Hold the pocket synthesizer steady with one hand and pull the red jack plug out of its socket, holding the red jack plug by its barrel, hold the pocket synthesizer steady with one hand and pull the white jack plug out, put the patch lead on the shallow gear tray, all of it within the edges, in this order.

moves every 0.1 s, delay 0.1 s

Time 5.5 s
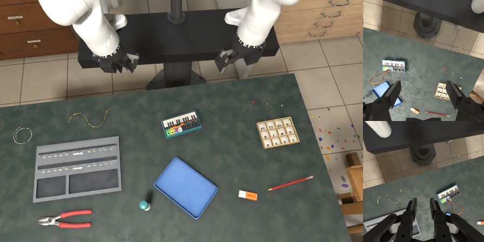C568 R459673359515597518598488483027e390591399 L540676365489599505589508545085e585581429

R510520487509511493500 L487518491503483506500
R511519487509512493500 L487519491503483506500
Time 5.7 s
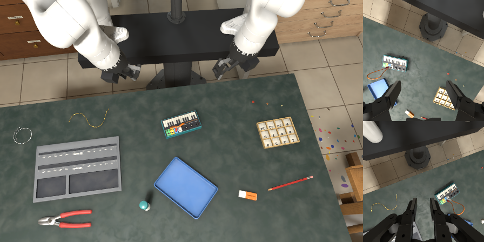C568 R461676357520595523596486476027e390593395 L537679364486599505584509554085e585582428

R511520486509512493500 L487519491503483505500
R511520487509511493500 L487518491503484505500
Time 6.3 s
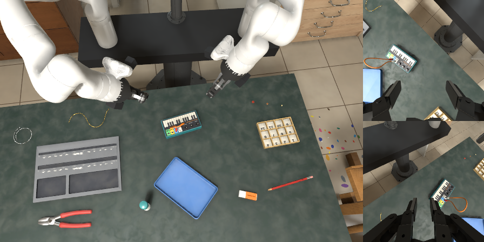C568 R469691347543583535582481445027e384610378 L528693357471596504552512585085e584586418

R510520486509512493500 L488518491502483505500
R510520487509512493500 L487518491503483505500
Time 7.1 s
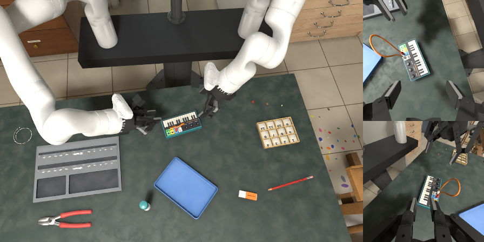C568 R479709335570562537553489416027e377633364 L517710348457590494500507600085e582592408

R511519486508512493500 L487519491502483505500
R511520486508512494500 L487519491503483505500
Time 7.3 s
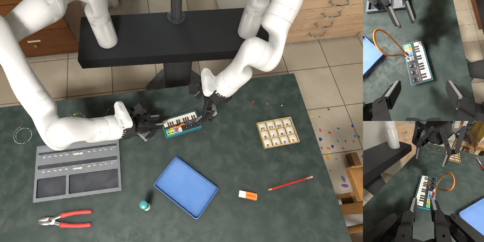C568 R481712333574557535547492412027e376636362 L514713346455589491490505599085e582592407

R509518488508511494500 L489516492503485504500
R507513490507509495500 L492513494502488503500
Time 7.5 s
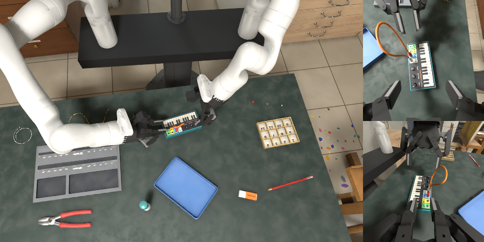C568 R484716330580552532539497408027e374643360 L512717344454588488477501597085e581594404

R504508494504506497500 L494508496500492502500
R502503498 L498504498500497501500
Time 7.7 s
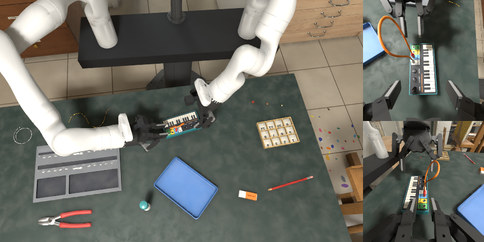C568 R485719328583547530533500406027e372648359 L510720343453587485469500595085e580596403

hold
hold
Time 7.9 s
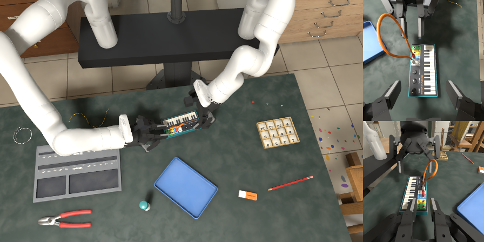C568 R485719328584547529532500405027e372649359 L510720343453587484468499595085e579596402

R501500500 L499501500
R507504502 L496507499
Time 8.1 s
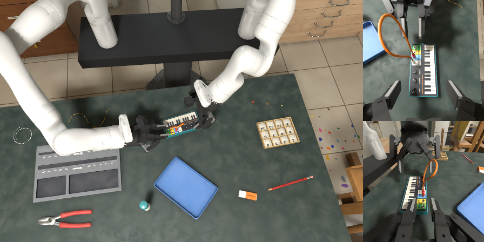C568 R485719328584547529532500405027e372649359 L510720343453587484468500595085e579596402

R514508505 L491515498
R517509506 L489519498
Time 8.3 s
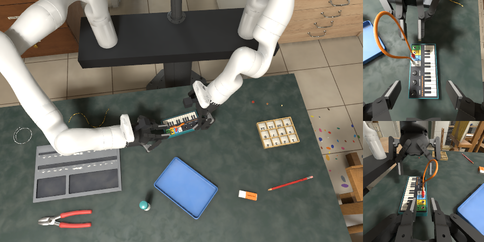C568 R487720329583547529533500405027e372649359 L509723342453587484468500595085e579597401

R514508504 L490519497
R513507504 L490517497
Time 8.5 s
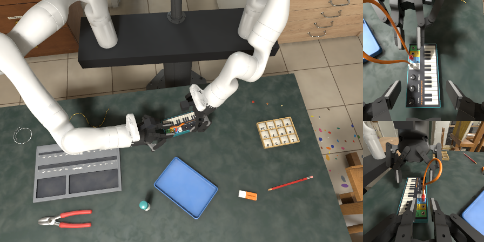C568 R491722330583547529532500405027e374651358 L506727342453587484468499595085e578600398

R511507504 L492515497
R506503502 L495509499
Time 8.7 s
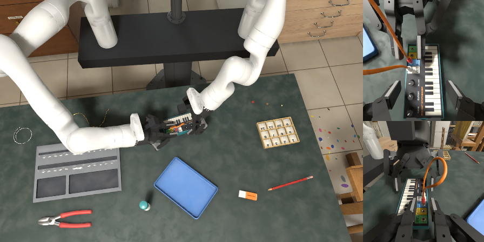C568 R494724331583547529533500405027e376652356 L504732341453587484468499595085e575604393

R502501501
hold
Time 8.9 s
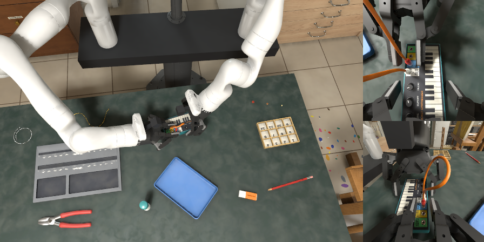C568 R495725331583547529532500405027e376652356 L503732340453587484468500595085e575604393

R500500500500500500473 L500500501500500500474
hold
hold
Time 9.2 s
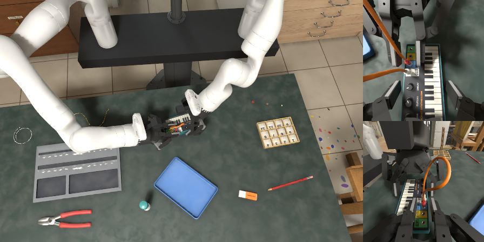C568 R495725331583547529533500405027e376652356 L503732341453587484468500595085e575604393

hold
hold
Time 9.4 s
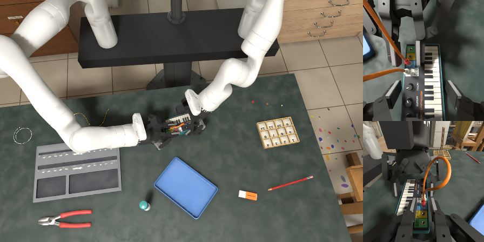C568 R495725331583547529533500405027e376652356 L503732341453587484468500595079e575604393

hold
hold
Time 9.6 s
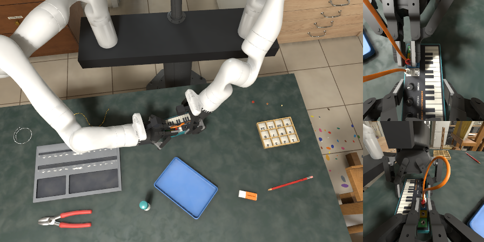C568 R495725331583547529533500405008e376652356 L503732341453587484468500595070e575604393

hold
hold
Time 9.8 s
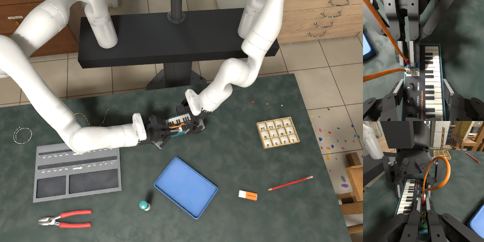C568 R495725331583547529533500405007e376652356 L503732340453587484468500595069e575604393

hold
R500498499 L500503500
R500497499 L500505500
R500494499 L500506500
R500491500
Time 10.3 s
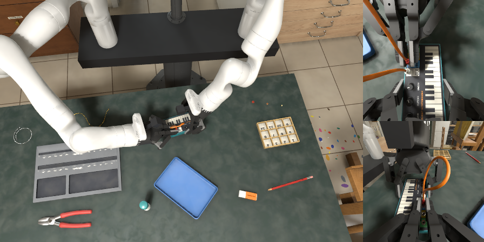C568 R495725331583547529533501405007e376652356 L503732340453587484468500595069e575604393

R501488500
R501487500
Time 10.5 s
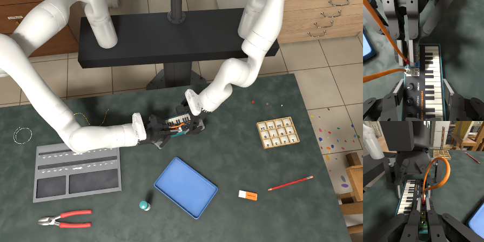C568 R495722331583547528532500405007e376650357 L503732340452586484468500595069e575604393

R500491500
R499491500
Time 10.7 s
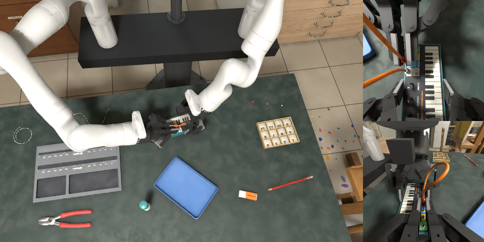C568 R495720331583547528532500405007e376649357 L503732340453587484468500595069e575604393

R499494500
hold
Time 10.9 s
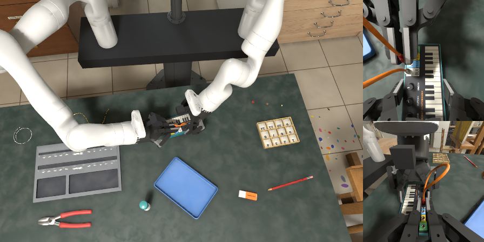C568 R495717331583547529532500405007e376647358 L503732340453586484468500595069e575604393

hold
hold
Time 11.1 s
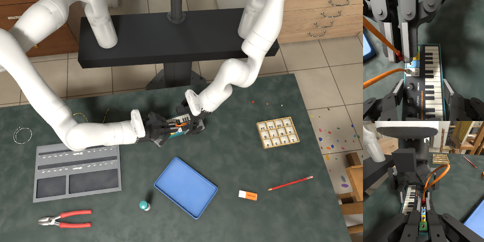C568 R495717331583547529533500405007e376647358 L503732340452586484468500595069e575604393

R503500491
R506501482
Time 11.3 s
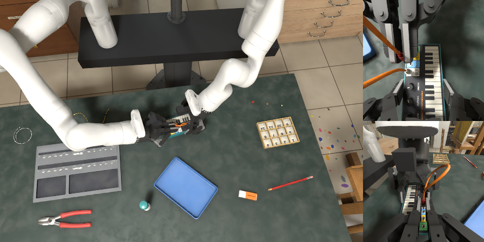C568 R495718331583547529532500405007e377648357 L503732340452586484468500595069e576604393

R508504477
R509508477
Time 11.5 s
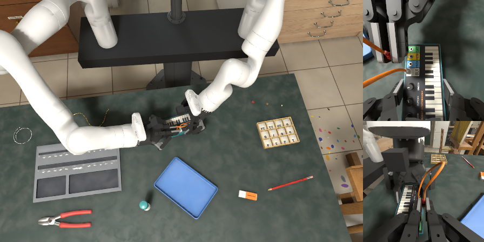C568 R496718326583547529533500405007e381650355 L503732340452586484468500595069e576604393

R506513482
R503518490
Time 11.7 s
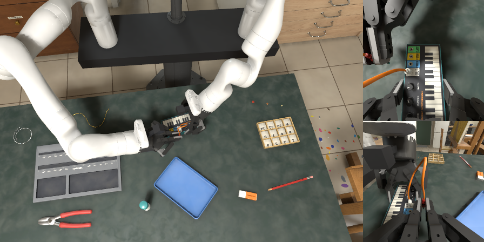C568 R498719322583547529533500405007e383652354 L503732340452586484468500595069e576604393

R501519495
R502516498500500500517
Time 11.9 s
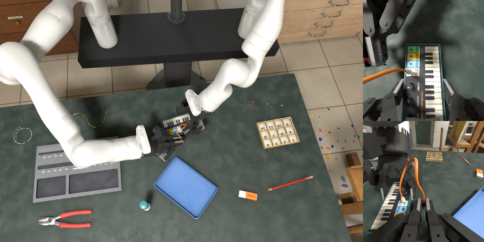C568 R499723320583547529533500406007e385656352 L503732340452586484468500595069e576604393

R501509499
R500503499
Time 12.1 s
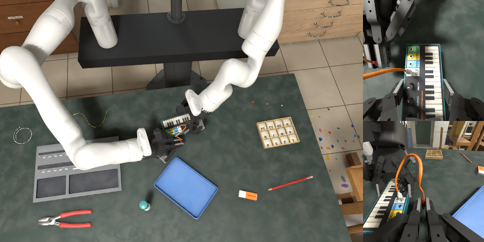C568 R499727319583547529533500406007e386659351 L503732340452586484468500595069e576604393

hold
hold
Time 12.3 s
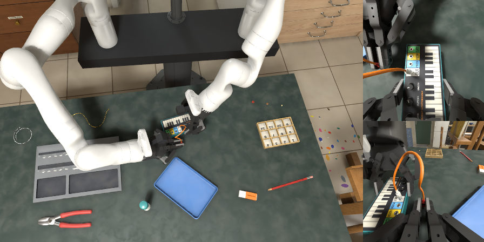C568 R499728319583547529533500406007e386659351 L503732340452586484468500595069e576604393

hold
hold
hold
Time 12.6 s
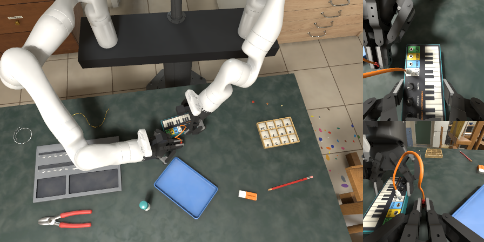C568 R499727319583547529533500406007e386659351 L503732340452586484468500595069e576604393

hold
hold
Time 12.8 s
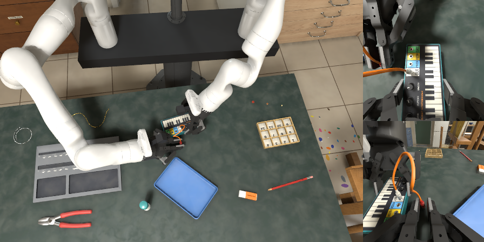C568 R499727319583547529533500406022e386659351 L503732340452586484468500595069e576604393

hold
hold
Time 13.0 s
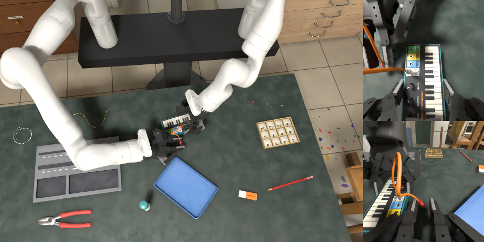C568 R499727319583547529533500406024e386659351 L503732340452586484468500595069e576604393

hold
hold
